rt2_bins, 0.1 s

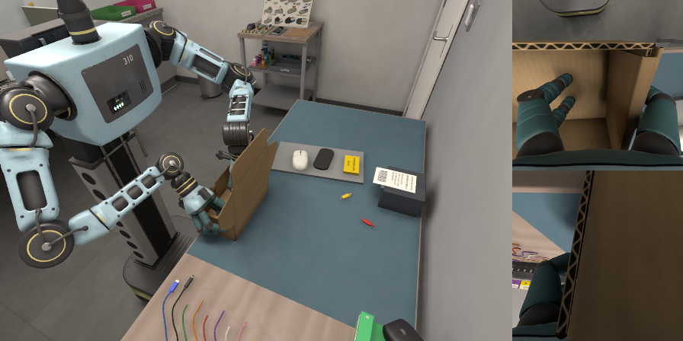R 428 -130 841, 69 -15 -71, 11 99 -10, 6, tips 19 -11 125, 19 11 126, -19 9 127, -19 -10 131. L 416 60 820, 1 7 -100, 10 99 7, 66, tips 18 41 131, 19 -41 131, -19 -42 131, -19 41 131. Base. Camera 725 -505 1467, -32 67 -67, 92 38 -6

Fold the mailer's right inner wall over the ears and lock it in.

0 128 128 129 128 128 128 255 128 127 129 128 129 129 128 130 130 128 126 130 128 128 128 128 128 128 109 128 128 128 128 128 128 128 128 128 128 128 128 128 128 128
